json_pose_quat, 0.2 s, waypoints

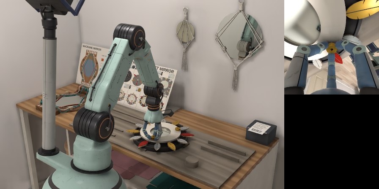R 398 45 70, 0 0 -100, -95 -32 0, 21, tips 0 -17 147, 16 9 146, -17 10 146. Base. Camera -857 -932 950, 71 59 -38, 64 -77 -2
{"arm": {"position": [0.398, 0.045, 0.070], "rotation": [0.000, 0.813, -0.583, -0.001], "gripper": 0.021, "thumb": [0.000, -0.017, 0.147], "index": [0.016, 0.009, 0.146], "middle": [-0.017, 0.010, 0.146]}, "base": [0.000, 0.000, 0.000]}

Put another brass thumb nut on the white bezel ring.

{"arm": {"position": [0.399, 0.044, 0.070], "rotation": [0.000, 0.813, -0.582, -0.001], "gripper": 0.006, "thumb": [0.000, -0.015, 0.146], "index": [0.013, 0.007, 0.145], "middle": [-0.014, 0.008, 0.145]}}
